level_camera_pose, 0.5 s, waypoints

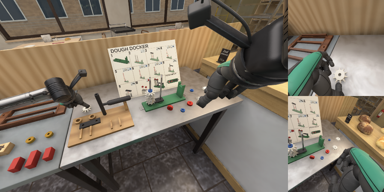R 153 193 216, -22 96 17, 63 1 77, 19, tips 17 23 106, 17 70 108, 7 43 74, -10 40 66, -22 40 59. L -333 366 393, 18 94 27, 85 -1 -53, 30, tips 16 -16 107, 16 -78 107, 6 -43 74, -10 -40 66, -22 -39 59. Base. Head 10 24. Camera 419, -3 64 77, 100 5 0
R538548304478596517563501577019t500500500i500500500m500500500r500500500l500500500 L417592348518594527585499447030t500500500i500500500m500500500r500500500l500500500 B500500500 E500500

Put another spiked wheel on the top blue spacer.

R539548303479597515563501578019 L414603351518594528585499448030 E499500
